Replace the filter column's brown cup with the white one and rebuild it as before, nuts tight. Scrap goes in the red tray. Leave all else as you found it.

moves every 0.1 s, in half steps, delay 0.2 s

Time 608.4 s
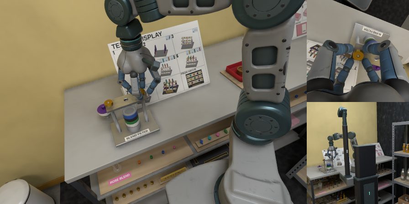C543 R480591361500600500401500486037t500472658i528500657m500528657r472500657e545519331

R500502500500388500500
R500502500500388500500e502508502
R500502500502386500500
R502504500502390500500t500506500i494500500m500495500r506500500
R500504500500406500500t500503499i498500499m500498499r502500499
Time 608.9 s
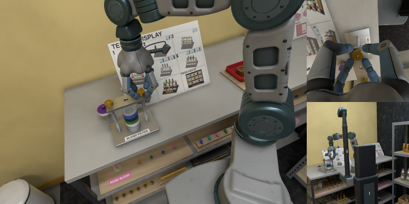C543 R480591361500600500463500407037t500472658i528500657m500528657r472500657e545520331

R500506500500428500500t500505498i492500497m500492497r508500497
R500504500500460500500t500505500i495500500m500496500r505500500
R500502498500486500500t500503501i498500501m500492501r498500501
Rt500497501i499500502m500499502
Ri496500501m500503501
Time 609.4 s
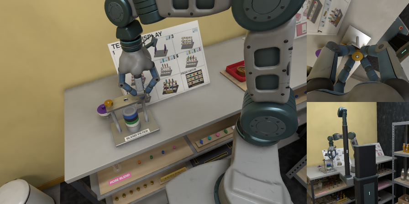C543 R479591361500600500516500401024t500478658i521500657m500522657r476500657e545520331

R500504500500504500500t500502499i499500499m500498499r502500499
R500502502500524500500t500508497i493500496m500490496r510500496
R500502500500550500500t500512495i487500492m500483492r516500493
R500502500500580500500t500509497i489500495m500486494r513500495
R500502500500600500500t500509497i489500495
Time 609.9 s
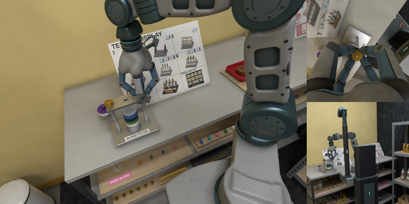C543 R480592361500600500498500400022t500479657i519500656m500520657r477500657e545520331

R500502502500610500500t500510496i487500494m500484492r514500494
R500502502500614500500t500511495i485500493m500482491r516500493
R500502502500616500500t500511494i485500492m500481490r516500492
R502502502500614500500
R502502502500614500500t500511495
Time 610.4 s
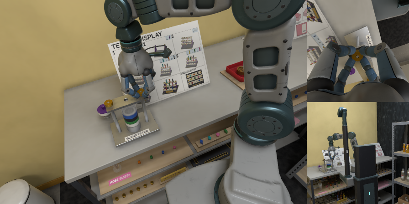C543 R479592360500600500416500446021t500479657i519500656m500520657r478500657e545520331

R503502504500612500500
R503500504500596500500
R505500503500578500500e502506502
R505502503498568500500
R504500501498566500500
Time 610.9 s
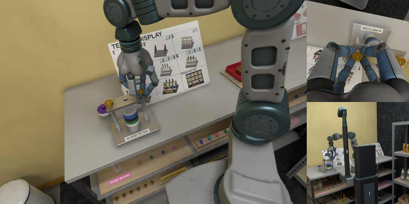C543 R479592360500600501406500534021t500479657i519500656m500520657r478500656e545520331

R505502503500568498500
R506500501500568500500
R506500501500568500500
R502502500500492500500
R502502500i484501492m501481490r516501493
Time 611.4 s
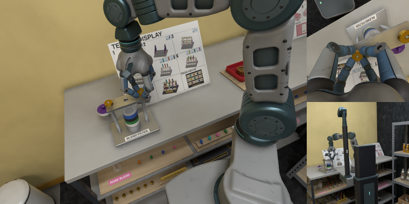C543 R479592361500600500442500581022t500479657i519500657m500520657r478500656e545520331

Ri485501492m501481490r516501493
Ri484501492m502480490r515501493
Ri484501492m502480490r515501493
Ri485501492m502481490r515501493
R502502500500506498500i485501492m502481490r515501493
R502502500500514498500i485501493m502480490r515501493
R502502500500518500500i485501493m502481490r515501493
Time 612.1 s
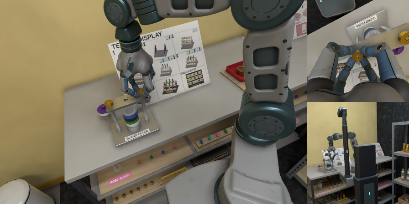C543 R479592361500600500431500572021t500480657i519500656m500520657r478500656e544520331

R502502500500518500500i485501493m502481490r515501493
R502502500500518500500i485501493m502481490r515501493
R502502500500520500500i484502492m503480490r515502492
R500502500500496500500i485502492m503480490r516502492
Ri485502492m503480490r516502492
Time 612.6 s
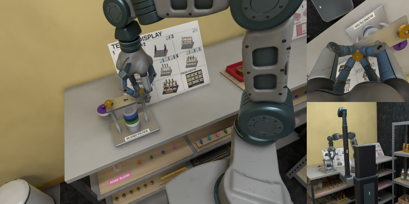C543 R479592361500600500443500582022t500479657i519500657m500520657r478500657e544520331

Ri485502493m503480490r516502492
Ri485502493m503480490r516502492
Ri485502493m503480490r516502493
Rt500508496i489501495m502486493r511501495
Rt500502499i497500499m501496498r503500499
Rt500499500i501500500m500501500r499500500
Rt500497500i503500500m500503500r497500500
Rt500495500i506500500m500506500r495500500
Rt500492500i510500500m500510500r491500500
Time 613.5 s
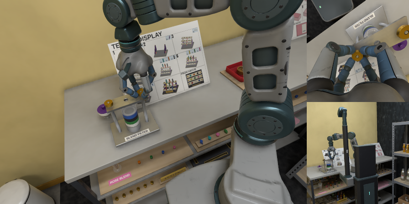C543 R479592361500600500440500580026t500477657i521500657m500522658r475500657e544520331

Ri508500500m500507500r495500500
Rt500497500r498500500
R500500500
R500490500
R496478501500502500500t500492500i508500500m500508500r493500500
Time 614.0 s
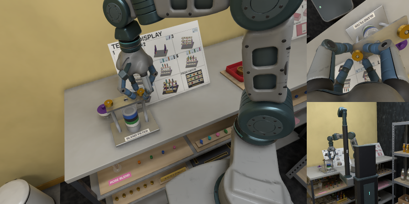C543 R479592361500600500440500580042t500470657i530500657m500531658r469500657e544520331

R481468505500508500500t500481500i519500500m500519500r481500500
R457464511500514500500
R428478516500520500500
R408494522500524500500i505500500
R399506525500524500500
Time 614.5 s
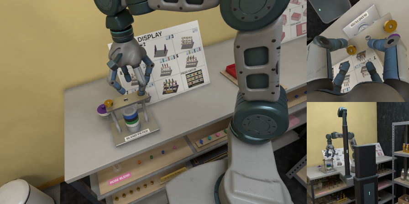C543 R470584363500600500448500585077t500452657i548500657m500548658r452500657e536521333

R399514525500524500500
R402526523500524500500
R408542522500526502500
R422562519500528502500
R438576517500528502500
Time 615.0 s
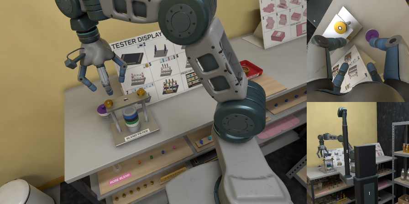C543 R444588369501600500468501595079t500451657i549500657m500549658r450500657e510530341

R457582511502526502500
R477578506502522502500
R492558501500514502500
R500538500500508502500
hold
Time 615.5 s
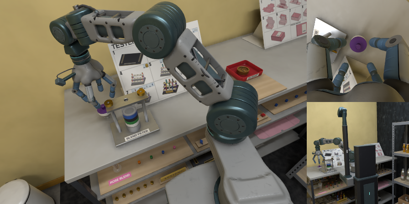C543 R434607372501600500489501599079t500451657i549500657m500549658r450500657e500537344

R500506500
hold
hold
R500510502e504506501
R500520502e501512504
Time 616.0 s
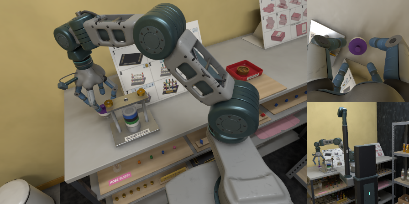C543 R434609372500600500490500600079t500451657i549500657m500549658r450500657e500537344

R501536504
R500548502t500505500i495500500m500495500r505500500
R500552500
R500546500t500505500i495500500m500495500
R500532502t500501500m500497499
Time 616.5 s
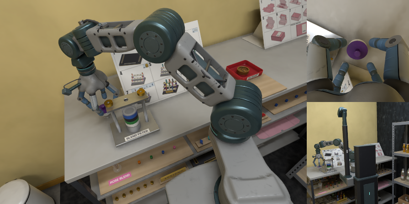C543 R434618372500600500490500600073t500454657i546500657m500546658r454500657e499540345

R502522500t500504499i493500499m500492498r507500499
R500512500t500501500i498500500m500497500r502500500
Rt500504499i494500499m500494499r506500499
R500502500t500499501i502500501m500503501r499500501
Rt500504501i496500501m500497501r504500501
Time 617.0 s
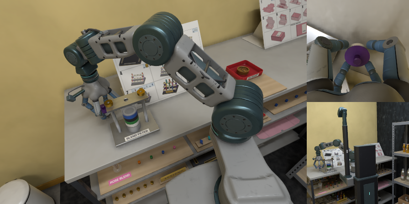C543 R434623373500600500490500600063t500458657i541500657m500540657r459500657e499542345

Rt500510501m500497501r509500501
Rt500507500i495500500r505500500
Rt500502500i494500500m500495500r506500500
Rt500503498i495500498m500494498r505500498
Rt500506498i491500497m500490497r510500497
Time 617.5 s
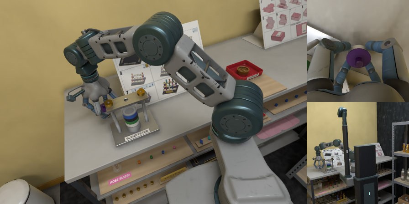C543 R434623373500600500490500600055t500464658i537500658m500538658r463500658e499542345

Rt500510497i486500495m500486495r514500495
Rt500509497
R500500500
R500490500
R500478500500498500500
R502460500500490500500
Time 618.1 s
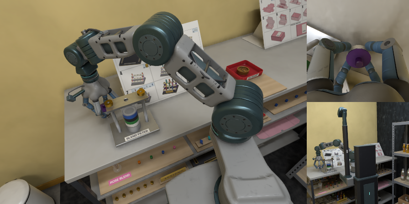C543 R434623373500600500490500600053t500465657i537500657m500537658r465500658e499541345

R502446500500480500500
R506430497500470500500
R511422494500466500500
R517420491500464500500
R520424488500462498500
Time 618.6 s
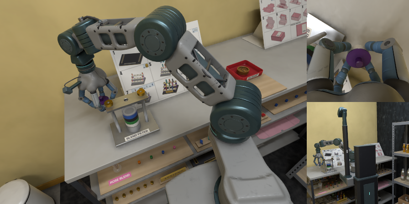C543 R435609372500600500474500596053t500465657i537500657m500537658r465500658e502536344

R526428485500462498500
R535434480500462500500e535482494
R547442476500462500500e548484494
R554448474500464500500e553472487
R561456467500464498500e559462476
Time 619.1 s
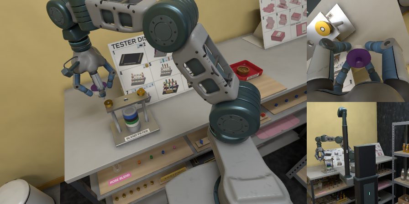C543 R442589368499600500442500582053t500465657i537500657m500537658r465500658e511531341

R567466462500462498500e565456475
R571474462500462498500
R565486467500464498500
R554504471500466498500
R541516479500470500500
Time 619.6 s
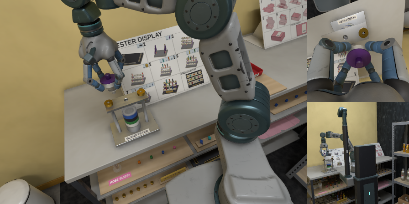C543 R459578359500600500418500557053t500465657i537500657m500537658r465500658e528523336

R524524488498478500500
R511526494498486500500
hold
R502510500500498498500
hold
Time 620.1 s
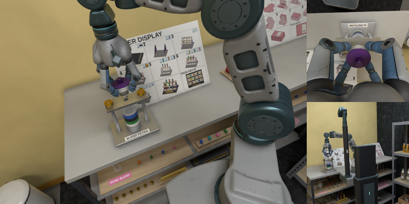C543 R466581355500600500408500538053t500465657i537500657m500537658r465500658e534525335

R498506500500500500500
hold
R502502500
hold
R500508498t500507498i487501496r513501495
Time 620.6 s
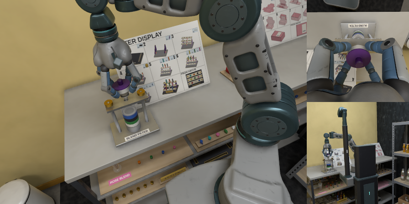C543 R466581355500600500408500538053t500465657i537500657m500537658r465500658e533526335

R500512498i487501496r513501495
R500514500i487501496r513501496
R500514500i487501496r513501496
R500514500i487501496r513501496
R500502500i487501496r513501496
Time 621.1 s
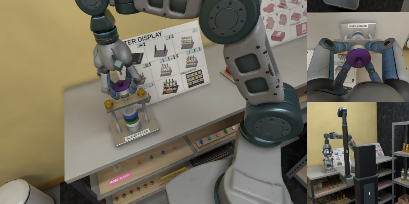C543 R466583355500600500408500538053t500465657i537500657m500537657r465500657e533528336

R500502500i487502496r513502496
Ri487502496r513502496
Ri487502496r513502496
Ri487502496r513502496
Ri487502496r513502496
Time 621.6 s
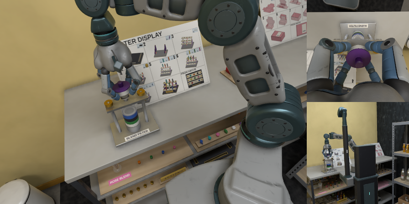C543 R466583355500600500408500538053t500465657i537500657m500537657r465500657e533528336

Ri487502496r513502496
Ri487502496r513502496
R500506498i487502496r513502496
R502506498i487502496r513502496
R504508497i487502496r513502496
R504508499i487502496r513502496
R502506502i487502496r513502496
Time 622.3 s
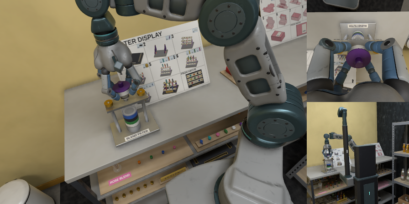C543 R466583355500600500408500538053t500465657i536500657m500537657r465500657e533528335

Ri487502496r513502496
R500506502i487502496r513502496
R498506500i487502496r513502496
R498506498i487502496r513502496
Ri487502496r513502496
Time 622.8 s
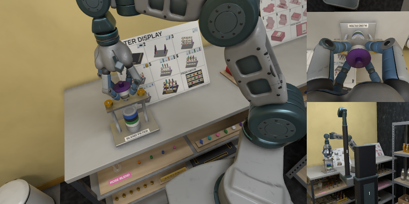C543 R466583355500600500408500538053t500465657i537500657m500537657r465500657e533528336

R502504498i487502496r513502496
Ri487502496r513502496
Ri487502496r513502496
R502504500i487502496r513502496
Ri487502496r513502496
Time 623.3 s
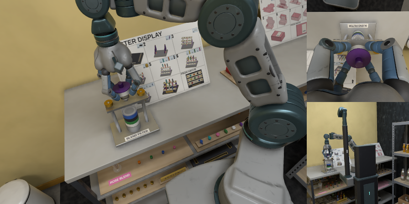C543 R466584355500600500408500538053t500465657i536500657m500537657r465500657e533529336

Ri487502496r513502496
R502506500i487502496r513502496
R502510500i487502496r513502496
R502512498498500500500i487502496r513502496
R502514498i487502495r513502495
R502514498i487502495r513502495
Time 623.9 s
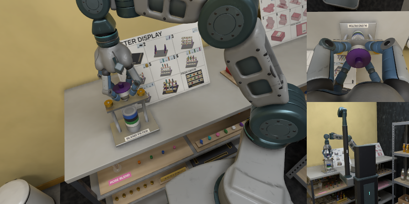C543 R466585355500600500408500538053t500465657i536500657m500537657r465500657e533529336

R502514498i487502496r513502496
R502510498i487502496r513502496
Ri487502496r513502496
Ri487502496r513502496
Ri487502496r513502496
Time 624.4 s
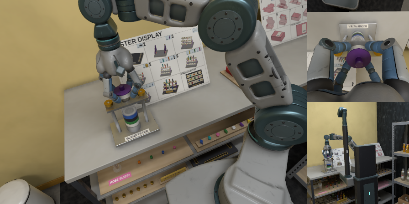C543 R466587355499600500408500538053t500465657i536500657m500537657r465500657e533531336

Ri488502496r513502496
Rt500503499i494501498m500494498r506501498
Rt500499500i501500500m500501500r499500500
Rt500498500i502500500m500502500r498500500
R500506500t500496500i504500500m500504500r496500500
Rt500488500i511500500m500510500r489500500
Rt500490500i509500500m500508500
Rm500505500r493500500
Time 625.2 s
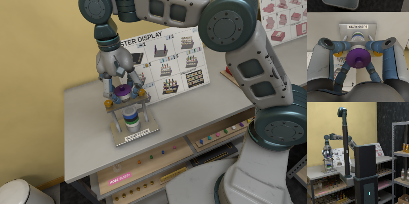C543 R466587355500600499408500538060t500461657i540500657m500541657r461500657e533531336

Rr498500500
R500496500
R500486500
R502472500
R502456500
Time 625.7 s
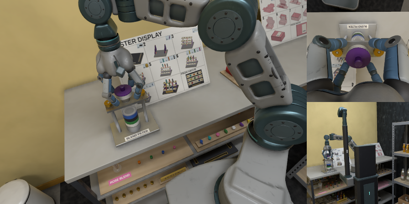C543 R466586355500600499408500538076t500453657i548500657m500547657r453500657e533529336

R506456487
R512468465
R524480441
R534488423
R535494419
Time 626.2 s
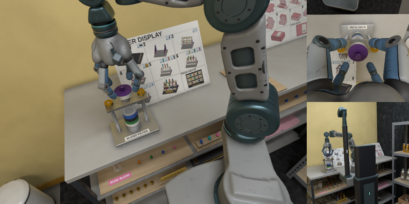C543 R468576350499600499408500538076t500453657i548500657m500547657r453500657e537519331

R534500425
R527504443
R518508462
R509510480
hold
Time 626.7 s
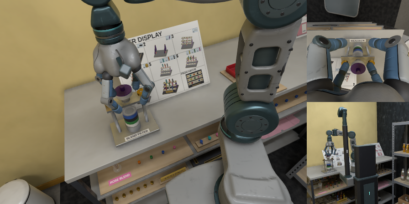C543 R476573332499600500408499538076t500453657i548500657m500547657r453500657e547517326

hold
hold
hold
hold
hold
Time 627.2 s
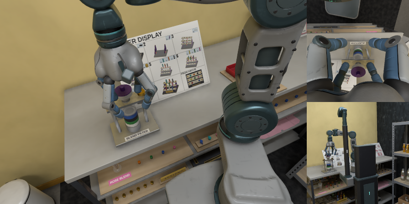C543 R476574331500600499408500538076t500453657i548500657m500547657r453500657e547517326

R500506500
hold
R500506498
hold
hold
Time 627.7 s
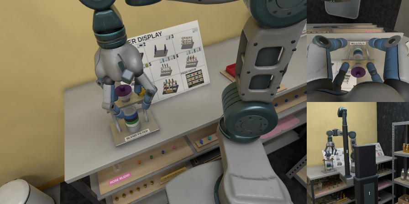C543 R476574331500600499408500538076t500453657i548500657m500547657r453500657e547517326

hold
hold
hold
hold
hold
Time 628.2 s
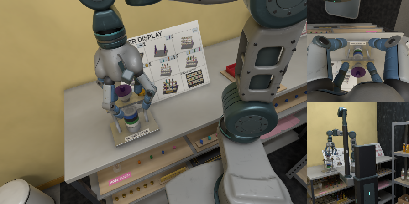C543 R476574331500600499408500538076t500453657i548500657m500547657r453500657e547517326

done
